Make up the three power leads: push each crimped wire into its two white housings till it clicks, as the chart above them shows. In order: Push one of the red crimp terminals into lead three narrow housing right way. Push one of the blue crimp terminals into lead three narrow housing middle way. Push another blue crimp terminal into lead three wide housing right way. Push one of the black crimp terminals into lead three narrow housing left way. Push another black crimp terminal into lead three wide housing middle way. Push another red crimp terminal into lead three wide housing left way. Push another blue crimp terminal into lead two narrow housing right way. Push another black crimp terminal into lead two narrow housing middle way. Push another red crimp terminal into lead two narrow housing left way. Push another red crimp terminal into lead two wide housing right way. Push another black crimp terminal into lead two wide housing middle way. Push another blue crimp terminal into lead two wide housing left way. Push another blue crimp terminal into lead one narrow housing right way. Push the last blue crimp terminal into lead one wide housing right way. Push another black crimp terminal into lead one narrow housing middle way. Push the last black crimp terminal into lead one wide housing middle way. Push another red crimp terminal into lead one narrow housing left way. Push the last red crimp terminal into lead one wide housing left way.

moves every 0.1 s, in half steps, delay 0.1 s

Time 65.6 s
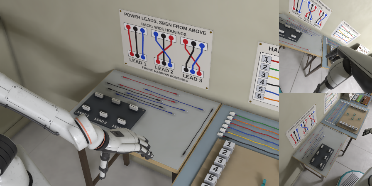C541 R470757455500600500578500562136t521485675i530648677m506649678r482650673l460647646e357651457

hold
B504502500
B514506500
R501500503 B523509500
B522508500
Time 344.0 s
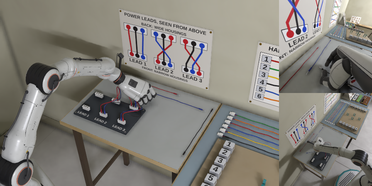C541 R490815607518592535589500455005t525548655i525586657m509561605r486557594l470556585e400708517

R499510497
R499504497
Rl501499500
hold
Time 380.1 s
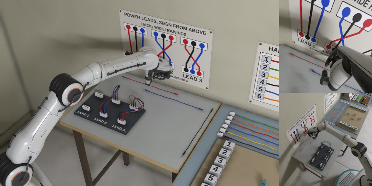C541 R501796617483598512559500581005t524547655i526586657m509562605r486557594l470555585e421717511

R498500499
hold
hold
R489520507505500508500
R479544515510500515500
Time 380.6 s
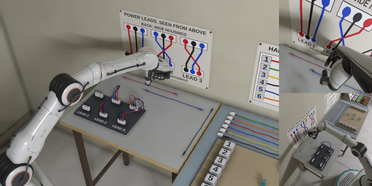C541 R501796617483598512559500581005t524547655i526586657m509562605r486557594l470555585e421717511

R477560519514498520500
R477556519516498519500
R480554514511500513500
R488548509506500506500
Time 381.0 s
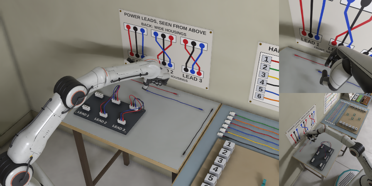C541 R496808622471593520558501582005t524547655i526586657m509562605r486557594l470555585e424723513

R493538503
R497528498
R498516499
R498508499
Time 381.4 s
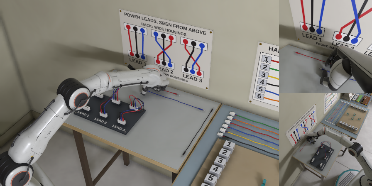C541 R494816623468592522558500582005t524547655i526586657m509562605r486557594l470555585e426726514

R498502499
R499502497
hold
hold
Ri499499500
Ri499499499
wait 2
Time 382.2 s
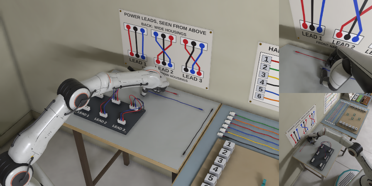C541 R494818623468592522558500582005t525548655i525585656m509562605r486557594l470555585e426726514

Rt499504500i500495500
hold
Rt500504500i501495500
Rt500503500i501495500
Rt500503500i501495500
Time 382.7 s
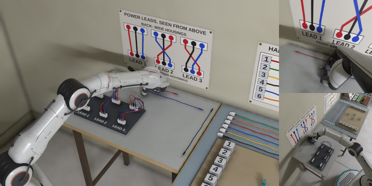C541 R494818623468592522558500582000t525551654i526581657m509562605r486557594l470555585e426726514

Ri500495500
Rt499503500i500495500
Rt499504500i500497500
hold
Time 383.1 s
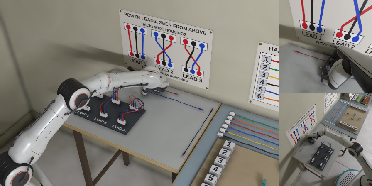C541 R494818623468592522558500582000t525554654i526575657m509562605r486557594l470555585e426726514

Rt500501499i500498498l500500499
Rt500503498i501495497m500500497r500500497l500501497
Rt501506496i502492495m500499495r500500496l501501496
Rt501507497r500500496l501501496
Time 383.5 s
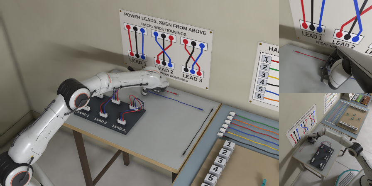C541 R494818623468592522558500582000t525555654i527575656m509562604r486557592l470556583e426726514

Rm500500495r500500496l501501496
R498498499m500500495r500500496l501501497
Rr500501496l501501497
Rm500500496r500501496l500501497
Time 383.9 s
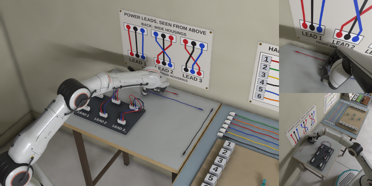C541 R494818623468592522558500582000t525555654i527575656m509562597r486557587l470557578e426726514

R499490497t500504498i500495498m500500496r500501496l500501497
R498474499i500496498m500500496r500501496l500501497
R490456501m500501496r500501496l500501497
R476444504r499501497
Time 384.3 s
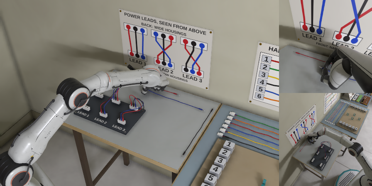C541 R494815623468592523558500582000t525555654i527574656m509562592r486558582l470559574e425725514

R456436511499500497500m500502498r499502498
R434430517495500492500t501505498
R414430523489498484500t501506497i501495497r500502499
R401432529482498475500t501507497i501494497
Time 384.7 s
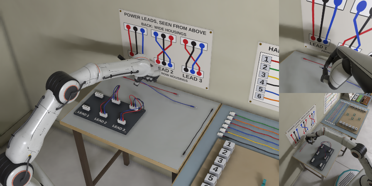C541 R483801626472594521558499581000t525555654i527574656m509564589r486560580l469559573e418716512

R399440528478498471500t501508496i501493496
R405444527477496468500t501509496i501492496
R416450524477496468500i502491495
R417452525477496465500
